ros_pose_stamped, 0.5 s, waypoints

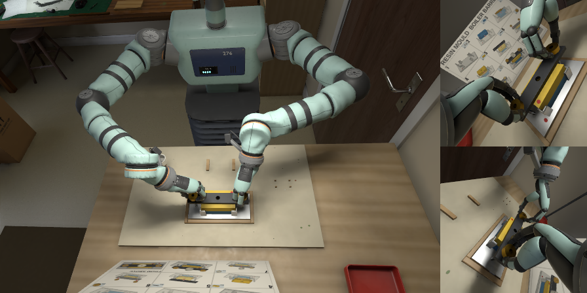R 570 -72 977, -1 -1 -100, 11 99 -1, 20, tips 12 24 104, 20 57 105, 6 56 105. L 567 70 979, -1 1 -100, -96 28 1, 21, tips 13 -25 104, 20 -57 105, 5 -60 105. Base. Camera 907 63 1683, -59 -7 -81, -2 100 -7
right_pose: {position: {x: 0.5702, y: -0.0725, z: 0.9770}, orientation: {x: -0.053, y: -0.999, z: 0.007, w: 0.003}}
right_gripper: {position: 0.0200}
right_thumb: {thumb_x: 0.0116, thumb_y: 0.0239, thumb_z: 0.1040}
right_index: {index_x: 0.0203, index_y: 0.0571, index_z: 0.1049}
right_middle: {middle_x: 0.0055, middle_y: 0.0559, middle_z: 0.1049}
left_pose: {position: {x: 0.5669, y: 0.0700, z: 0.9792}, orientation: {x: 0.598, y: -0.801, z: -0.006, w: 0.002}}
left_gripper: {position: 0.0209}
left_thumb: {thumb_x: 0.0135, thumb_y: -0.0247, thumb_z: 0.1038}
left_index: {index_x: 0.0199, index_y: -0.0567, index_z: 0.1050}
left_middle: {middle_x: 0.0054, middle_y: -0.0596, middle_z: 0.1053}
base: {forward: 0.0000, left: 0.0000, turn_left: 0.000}

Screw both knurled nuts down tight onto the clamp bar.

right_pose: {position: {x: 0.5702, y: -0.0723, z: 0.9776}, orientation: {x: -0.566, y: -0.824, z: 0.004, w: 0.001}}
right_gripper: {position: 0.0050}
right_thumb: {thumb_x: 0.0159, thumb_y: 0.0510, thumb_z: 0.0931}
right_index: {index_x: 0.0182, index_y: 0.0436, index_z: 0.1011}
right_middle: {middle_x: 0.0050, middle_y: 0.0411, middle_z: 0.0998}
left_pose: {position: {x: 0.5676, y: 0.0706, z: 0.9788}, orientation: {x: 0.092, y: -0.996, z: -0.004, w: 0.004}}
left_gripper: {position: 0.0021}
left_thumb: {thumb_x: 0.0169, thumb_y: -0.0580, thumb_z: 0.0865}
left_index: {index_x: 0.0180, index_y: -0.0405, index_z: 0.0992}
left_middle: {middle_x: 0.0045, middle_y: -0.0415, middle_z: 0.0975}
base: {forward: 0.0001, left: 0.0002, turn_left: 0.001}
